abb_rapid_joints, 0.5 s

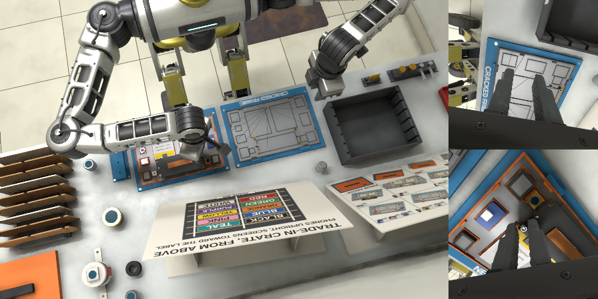R joints 84 32 -79 117 -91 99 -155, 360 -82 25, 0 0 -100, 86 -51 0, 14. L joints 122 70 -102 130 -69 97 -30, 310 255 111, 0 0 -100, 100 -1 0, 25. Torso joints 233. Base. Camera 668 -67 989, -29 5 -96, 25 97 -2
T_ROB_R: MoveAbsJ [83.8,32.2,-79.4,116.8,-91.3,98.7,-155.0], vmax, fine, tool0;
T_ROB_R: g_MoveTo 13.7;
T_ROB_L: MoveAbsJ [122.5,69.6,-101.8,130.2,-69.2,97.3,-29.6], vmax, fine, tool0;
T_ROB_L: g_MoveTo 24.9;
Set_torso [233.1];
Set_base [0.0,0.0,0.0];

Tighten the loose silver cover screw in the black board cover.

T_ROB_R: MoveAbsJ [83.8,32.2,-79.4,116.8,-91.3,98.7,-154.9], vmax, fine, tool0;
T_ROB_R: g_MoveTo 0.0;
Set_base [-0.1,0.0,0.0];
